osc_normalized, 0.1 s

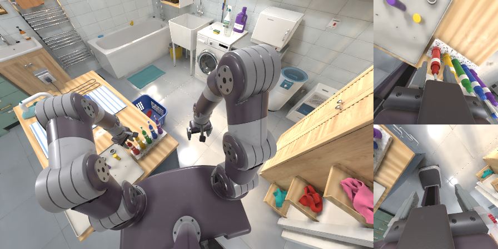R 318 -145 271, 0 0 -100, 0 -100 0, 94. L 397 259 182, -1 0 -100, 85 -52 -1, 42. Base. Camera 11 -14 889, 53 -11 -84, -21 -98 0

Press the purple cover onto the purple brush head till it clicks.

[0.000, 0.000, 0.000, 0.000, 0.000, 0.000, -1.00, 0.001, 0.000, 0.081, 0.000, 0.000, 0.000, 0.11, 0.000, 0.000, 0.000]
